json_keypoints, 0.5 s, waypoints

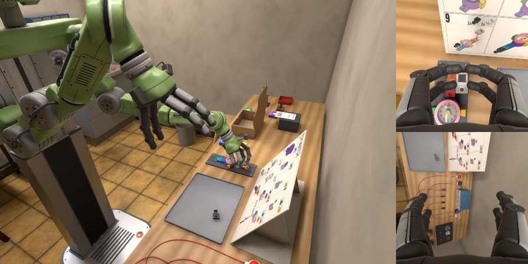R 694 -93 486, 42 11 -90, 90 8 42, 126, tips 18 -74 147, 18 74 147, -18 74 147, -18 -74 147. L 732 364 59, 60 2 -80, 4 -100 1, 4, tips 18 12 128, 18 -8 127, -18 -17 131, -18 17 131. Base. Camera 933 -438 748, -41 74 -53, 89 46 -5
{"right": {"points": [644.4, -106.1, 594.3, 628.3, -98.3, 454.9, 760.1, -87.2, 516.9], "thumb": [18.4, -73.8, 146.7], "index": [18.4, 73.7, 146.7], "middle": [-18.4, 73.7, 146.7], "ring": [-18.4, -73.6, 146.7]}, "left": {"points": [659.9, 361.5, 155.5, 732.3, 352.2, 59.4, 731.2, 375.7, 59.3], "thumb": [18.4, 11.8, 127.8], "index": [18.4, -7.8, 127.0], "middle": [-18.4, -16.6, 130.9], "ring": [-18.4, 17.4, 130.9]}, "base": [0.0, 0.0, 0.000]}

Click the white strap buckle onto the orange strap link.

{"right": {"points": [644.6, -105.9, 594.4, 628.2, -98.0, 455.1, 760.1, -86.9, 516.8]}, "left": {"points": [690.1, 391.7, 135.7, 762.0, 379.8, 39.7, 762.1, 403.2, 39.7], "thumb": [18.4, 12.0, 127.9], "index": [18.4, -7.6, 126.8], "middle": [-18.4, -7.2, 126.4], "ring": [-18.4, 7.9, 126.3]}, "base": [0.1, 0.2, 0.000]}
